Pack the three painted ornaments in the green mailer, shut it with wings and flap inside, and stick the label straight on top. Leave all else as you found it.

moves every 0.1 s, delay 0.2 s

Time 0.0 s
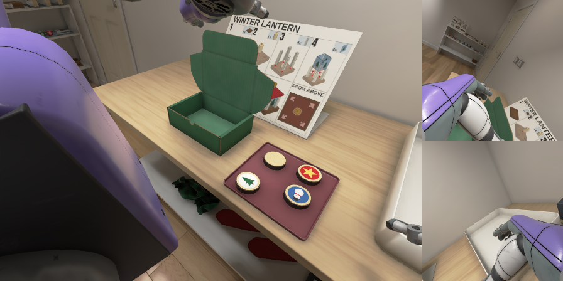C541 R576563281507549587600493496096t515488623i521606624m504606625r487607622e560599192 L510514354553540575582500443096t515512623i521394624m504394625r487393622e435485318 E559540

hold
E492500
E471499
E441498
E408497
E379497
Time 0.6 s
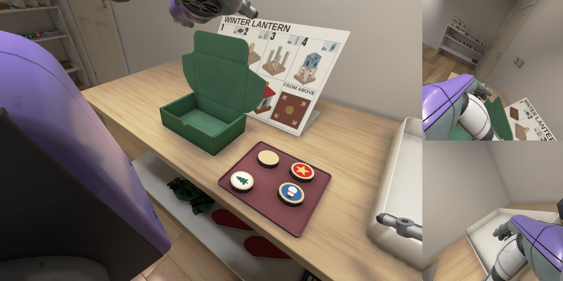C541 R573563286502549587600493502096t515488623i521606624m504606625r487607622e562599196 L502514354548540578585500448096t515512623i521394624m504394625r487393622e430485313 E555540

E360496
E351496
E352496
E363496
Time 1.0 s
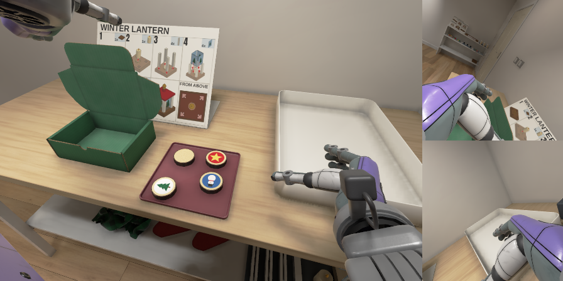C540 R535563314458549577586493551096t515488623i521606624m504606625r487607622e571599230 L440514337503540591600500497096t515512623i521394624m504394625r487393622e397485266 E525539

E384496
E414497
E450499
hold
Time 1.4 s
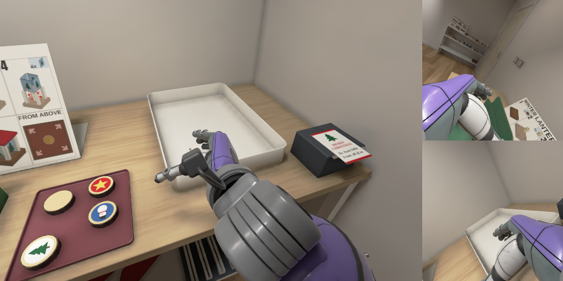C539 R484564318423549541544493590096t515488623i521606624m504606625r487607622e559599268 L390515285452540578585500552096t515512623i521394624m504394625r487393622e394485203 E492538

hold
hold
hold
hold
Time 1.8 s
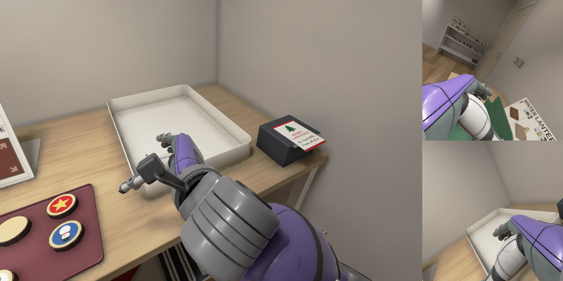C539 R473564315418549531532493594096t515488623i521606624m504606625r487607622e554599274 L384515271443540572578500562096t515512623i521394624m504394625r487393622e398485190 E485538

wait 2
R500496500e491503488 L500496500e501496499
R500489500e482503476 L500489499e502488498
R500483499e479497471 L500483498e503481498
R500478499501500500500e477491472 L500478499e504476498
R500474500e474486476 L500474500e505475497
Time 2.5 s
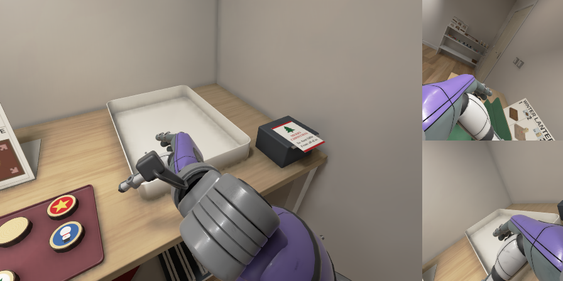C539 R473563315418549531532493594096t515488623i521606624m504606625r487607622e549602270 L384514272443540572578500562096t515512623i521394624m504394625r487393622e398485190 E485538

R500474501e477483481 L500474500501500500500e504476497
R500478500e485483484 L500479500e503477498
R500480500e488482485 L500480500e503478499
R500479500e487481486 L500478500e503477499
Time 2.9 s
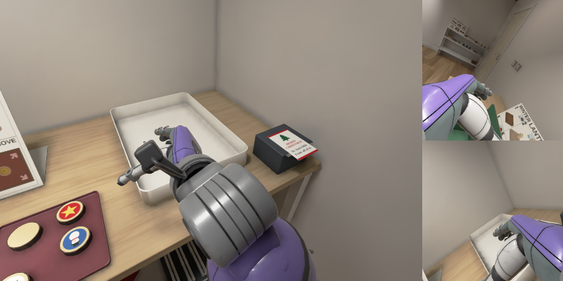C539 R472561317418548531532493595096t515488623i521606624m504606625r487607622e539605262 L383512273443540572578500562096t515512623i521394624m504394625r487393622e400483191 E485538

R500479500e487481487 L500479500e503477499
R500480500e488481487 L500480500e503478499
R500480500e488480487 L500480500e502478499
R500480500e488480487 L500481500e502478500
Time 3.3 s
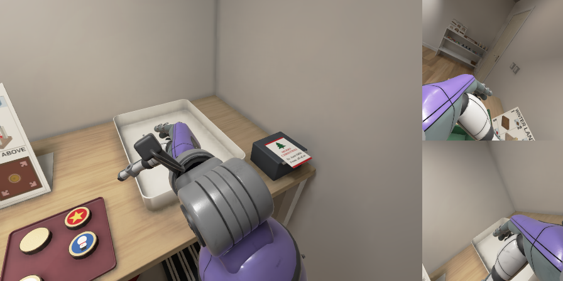C539 R472561319418548531532492594096t515488623i521606624m504606625r487607622e533606258 L383512275443540572578499562096t515512623i521394624m504394625r487393622e400482192 E485538

R500479500e486479486 L500480500e503477500
R500481500e485478483 L500481501e503477500
R500486500e488479480 L500484501499500500500e502477502
R500492501e489484479 L500491501e501483503
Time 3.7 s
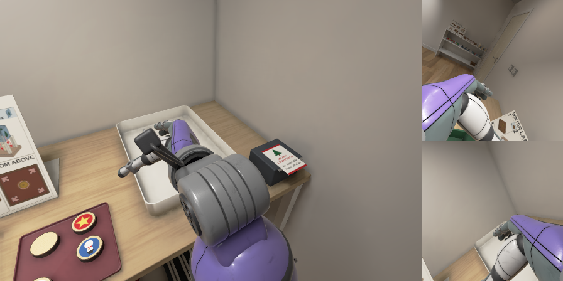C539 R471561321418548531532492594096t515488623i521606624m504606625r487607622e526606254 L382512277443540572578499562096t515512623i521394624m504394625r487393622e401481193 E485538

R500498501499500500500e490492485 L500498501e500492502
hold
hold
hold
